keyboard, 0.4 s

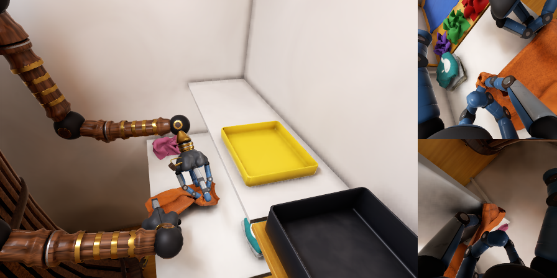R -172 786 531, -28 68 68, -25 -73 63, 46, tips 0 -12 176, 140 0 161, 0 54 179, 25 0 114. L -13 710 598, 31 76 -56, -93 11 -36, 0, tips 0 6 176, 139 0 161, 0 -14 180, 26 0 113. Camera 1615, 2 59 81, 100 -3 0

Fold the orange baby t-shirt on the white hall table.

R> a3 r3 s6 i1 j1 L> x1
